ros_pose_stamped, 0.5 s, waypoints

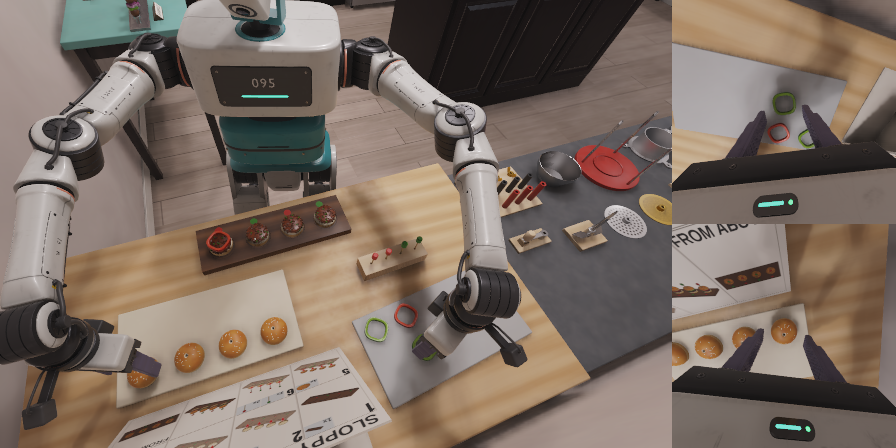R 650 -250 65, 0 0 -100, -10 -99 0, 74. L 629 328 68, 0 -1 -100, 65 -76 0, 67. Base. Camera 774 89 736, -54 8 -84, 7 100 5
right_pose: {position: {x: 0.6499, y: -0.2501, z: 0.0646}, orientation: {x: -0.999, y: 0.052, z: -0.001, w: 0.001}}
right_gripper: {position: 0.0744}
left_pose: {position: {x: 0.6290, y: 0.3279, z: 0.0677}, orientation: {x: 0.938, y: 0.347, z: -0.003, w: 0.003}}
left_gripper: {position: 0.0671}
base: {forward: 0.0000, left: 0.0000, turn_left: 0.000}

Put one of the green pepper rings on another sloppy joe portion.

right_pose: {position: {x: 0.6496, y: -0.2501, z: 0.0646}, orientation: {x: -0.999, y: 0.052, z: -0.001, w: 0.001}}
left_pose: {position: {x: 0.6323, y: 0.3327, z: 0.0653}, orientation: {x: 0.939, y: 0.345, z: 0.000, w: 0.000}}
